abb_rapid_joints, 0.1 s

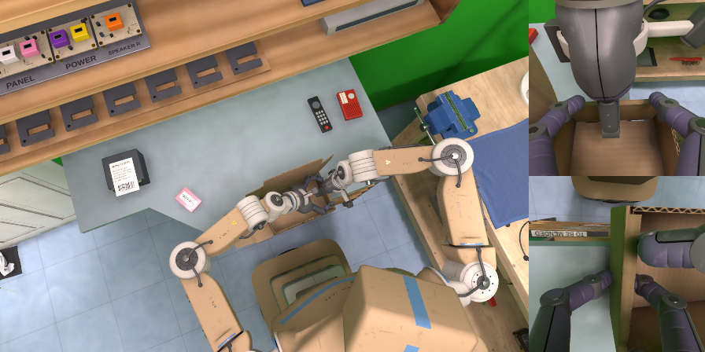R joints 103 19 -107 101 -65 10 83, 385 -115 907, 0 17 -98, 0 98 17, 4, tips 0 -11 145, 0 9 145. L joints 82 17 -90 97 -35 2 166, 378 -103 968, 0 -82 -58, -100 0 0, 69, tips 0 43 146, 0 -43 147. Torso joints 493. Base. Camera 239 174 2087, 23 -10 -97, -37 -93 1
T_ROB_R: MoveAbsJ [103.2,19.1,-107.3,101.0,-64.7,9.6,82.8], vmax, fine, tool0;
T_ROB_R: g_MoveTo 4.2;
T_ROB_R: Set_thumb [0.0,-11.4,144.5];
T_ROB_R: Set_index [0.0,9.5,145.1];
T_ROB_L: MoveAbsJ [81.8,16.5,-90.2,96.6,-34.6,2.3,166.4], vmax, fine, tool0;
T_ROB_L: g_MoveTo 69.5;
T_ROB_L: Set_thumb [0.0,43.3,146.3];
T_ROB_L: Set_index [0.0,-42.7,146.5];
Set_torso [492.9];
Set_base [0.0,0.0,0.0];

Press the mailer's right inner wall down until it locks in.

T_ROB_R: g_MoveTo 0.0;
T_ROB_R: Set_thumb [0.0,-2.4,140.6];
T_ROB_R: Set_index [0.0,-4.6,138.2];
T_ROB_L: MoveAbsJ [80.4,16.4,-90.7,95.6,-33.6,2.3,164.7], vmax, fine, tool0;
T_ROB_L: g_MoveTo 70.1;
T_ROB_L: Set_thumb [0.0,43.2,146.3];
T_ROB_L: Set_index [0.0,-43.9,146.7];
Set_base [0.0,-0.1,0.0];
